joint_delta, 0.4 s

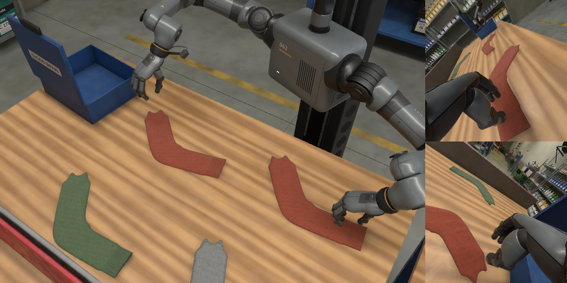R joints 50 91 -36 110 -101 68 -143, 545 -264 137, 0 0 -100, 100 0 0, 32, tips 17 23 123, 26 71 125, 6 71 124, -15 72 121. L joints -24 59 46 119 106 -99 -51, 348 463 69, -1 0 -100, -47 88 0, 32, tips 17 -23 123, 26 -71 125, 6 -71 124, -15 -71 121. Torso joints 528. Base. Camera 1040 746 1045, -41 -55 -72, -80 60 -1

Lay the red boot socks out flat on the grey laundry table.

R501500500500500501500501t500499500i500500500m500499500r500500500 L485508511481518487460501t500501500i500500500m500501500r500500500 B500500500
